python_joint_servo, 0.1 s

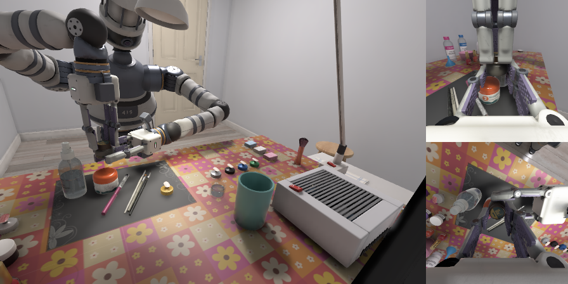R joints 141 25 80 77 111 95 -153, 496 -127 873, 0 0 -100, -40 92 0, 31. L joints 96 29 90 105 135 -15 -65, 493 -122 829, 45 -90 1, -90 -45 0, 38. Torso joints 339. Camera 1002 -150 1076, -76 51 -39, 52 85 9
right.servo_j([2.468, 0.434, 1.395, 1.342, 1.936, 1.666, -2.665])
right.gripper.move(0.031)
left.servo_j([1.676, 0.512, 1.563, 1.832, 2.354, -0.254, -1.141])
left.gripper.move(0.038)
torso.move(0.339)

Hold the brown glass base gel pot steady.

right.servo_j([2.469, 0.434, 1.395, 1.343, 1.936, 1.665, -2.661])
right.gripper.move(0.043)
left.servo_j([1.682, 0.510, 1.558, 1.831, 2.360, -0.256, -1.142])
left.gripper.move(0.026)
